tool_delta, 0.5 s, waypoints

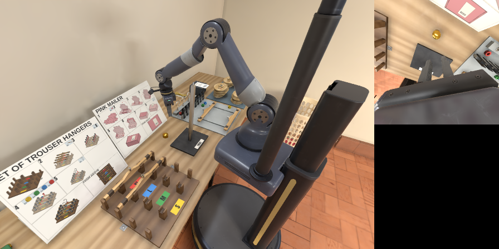R -79 600 896, 11 99 -5, -25 8 97, 25. Base. Camera 776, 2 60 80, 100 -4 0

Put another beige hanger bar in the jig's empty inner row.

R355634533503493548503
